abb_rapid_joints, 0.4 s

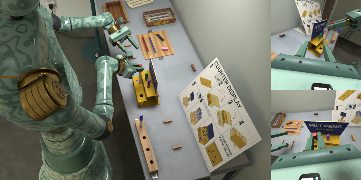R joints 25 4 -69 94 128 87 41, 438 59 198, 82 12 -57, 15 -99 1, 12. L joints 11 25 -9 69 130 -81 104, 450 204 168, 34 -91 -25, -94 -35 -1, 50. Torso joints 505. Base. Camera 113 -744 1268, 20 53 -82, 94 -35 0
T_ROB_R: MoveAbsJ [25.0,3.8,-69.5,93.5,128.0,86.9,41.1], vmax, fine, tool0;
T_ROB_R: g_MoveTo 12.5;
T_ROB_L: MoveAbsJ [11.0,25.4,-8.6,69.2,129.6,-81.5,104.4], vmax, fine, tool0;
T_ROB_L: g_MoveTo 50.4;
Set_torso [504.8];
Set_base [0.0,0.0,0.0];

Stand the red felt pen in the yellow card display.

T_ROB_R: MoveAbsJ [25.5,-1.1,-69.5,85.8,128.5,83.0,43.7], vmax, fine, tool0;
T_ROB_R: g_MoveTo 7.5;
T_ROB_L: MoveAbsJ [11.0,25.4,-8.6,69.1,129.6,-81.5,104.4], vmax, fine, tool0;
